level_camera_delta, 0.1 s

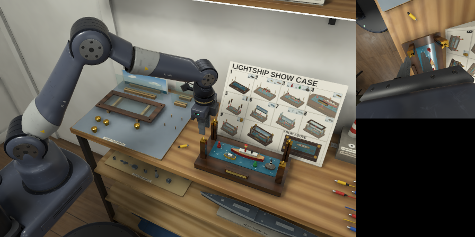R 47 715 764, 0 100 0, 46 0 89, 30. Base. Camera 877, -4 66 75, 100 6 0

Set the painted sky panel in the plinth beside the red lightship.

R475503546500500500500 B500500500
